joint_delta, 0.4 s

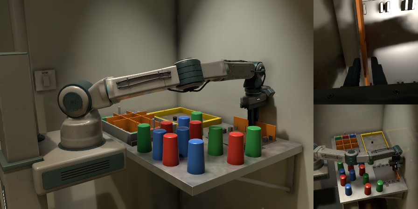R joints -140 -78 -107 50 -70 83 -83, 733 -199 55, 5 0 -100, -100 -1 -5, 19. Torso joints 572. Base. Camera -288 -1002 413, 54 81 -21, 83 -56 -3

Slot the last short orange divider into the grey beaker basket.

R507499500515498489507481 B500500500
